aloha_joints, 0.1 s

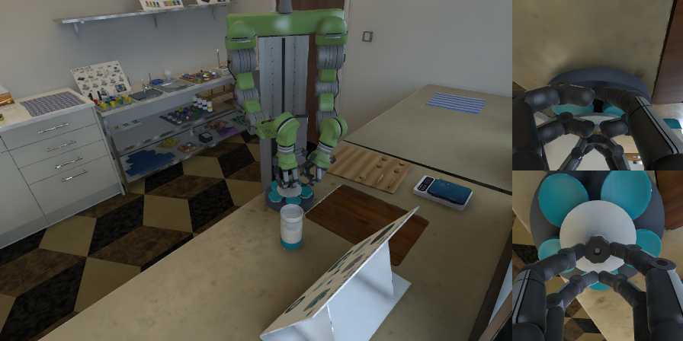R joints -21 8 47 62 112 157 109, 521 -30 77, 0 0 -100, 91 41 0, 22, tips 18 -19 146, 18 19 146, -18 7 143, -18 -6 143. L joints -5 -21 47 90 161 121 -1, 471 66 39, 22 -40 -89, 88 48 0, 0, tips 0 0 147, 18 -11 108, -18 -11 108, -18 11 108. Torso joints 754. Base. Camera 1484 -105 759, -84 -3 -54, -1 100 -5
[-0.093, -0.372, 0.814, 1.564, 2.808, 2.119, -0.020, 0.00, 0.000, 0.000, 0.147, 0.018, -0.011, 0.108, -0.018, -0.011, 0.108, -0.018, 0.011, 0.108, -0.364, 0.131, 0.825, 1.074, 1.956, 2.740, 1.899, 0.18, 0.018, -0.019, 0.146, 0.018, 0.019, 0.146, -0.018, 0.007, 0.143, -0.018, -0.006, 0.143, 0.754, 0.000, 0.000, 0.000]

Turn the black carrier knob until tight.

[-0.095, -0.372, 0.811, 1.560, 2.807, 2.115, -0.018, 0.00, 0.000, 0.002, 0.148, 0.018, -0.012, 0.109, -0.018, -0.012, 0.108, -0.018, 0.012, 0.108, -0.364, 0.132, 0.788, 1.128, 1.896, 2.805, 2.105, 0.06, 0.019, -0.010, 0.143, 0.018, 0.005, 0.141, -0.018, 0.006, 0.142, -0.018, -0.004, 0.142, 0.754, 0.000, 0.000, 0.000]
